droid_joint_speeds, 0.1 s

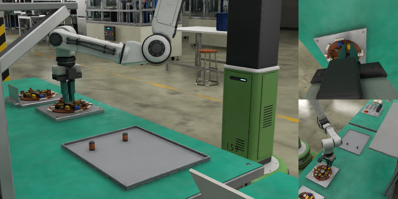R joints -25 17 65 97 -16 -103 -132, 661 -243 72, 0 0 -100, 100 -2 0, 14. Torso joints 602. Base. Camera 1264 1003 411, -60 -76 -25, -78 62 -1

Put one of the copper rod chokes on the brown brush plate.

[-1.18, -0.40, 0.43, 0.54, 0.33, -0.29, 0.74, 0.73, -0.001, 0.000, 0.000, 0.00]
